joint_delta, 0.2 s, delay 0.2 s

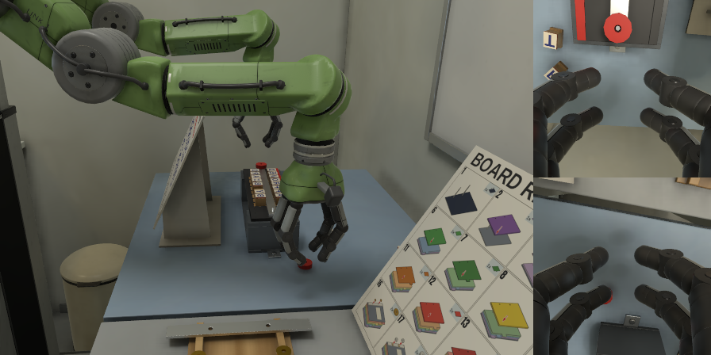R joints 9 -1 41 52 142 112 -58, 512 -275 78, -1 -2 -100, -98 -20 1, 20, tips 18 -18 146, 18 18 146, -18 18 146, -18 -18 147. L joints -5 -24 72 46 39 -117 46, 469 165 132, -1 0 -100, -100 -4 1, 33, tips 19 24 146, 18 -25 147, -18 -24 146, -18 24 147. Torso joints 825. Base. Camera 374 -883 434, 11 93 -36, 99 -11 2

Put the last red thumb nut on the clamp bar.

R428546412514532457940500t500500500i500500500m500500500r500500500 Lt500500500i500499500m500500500r500500500
